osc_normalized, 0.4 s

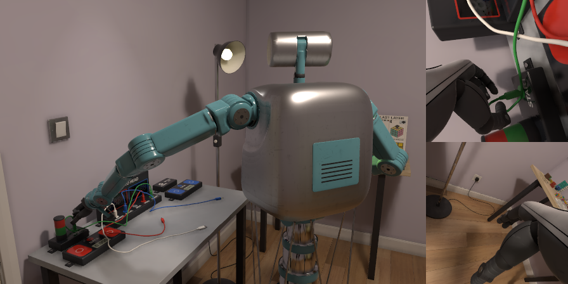R 367 -360 -12, 0 0 -100, 100 0 0, 96, tips 15 -12 123, 21 106 124, 4 106 125. L 387 764 70, 11 76 -64, -99 14 0, 9, tips 17 -30 107, 18 -64 108, 6 -44 74. Base. Camera -921 712 657, 90 -37 -23, -38 -92 -1

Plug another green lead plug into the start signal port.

[0.000, 0.000, 0.000, 0.000, 0.000, 0.000, -1.00, 0.000, 0.000, 0.000, 0.000, 0.000, 0.000, 0.000, 0.000, 0.000, 0.000, 0.000, -0.032, 0.000, 0.000, 0.000, 0.96, 0.000, -0.032, 0.000, -0.001, 0.031, -0.001, 0.000, 0.000, 0.000, 0.000, 0.000, 0.000]
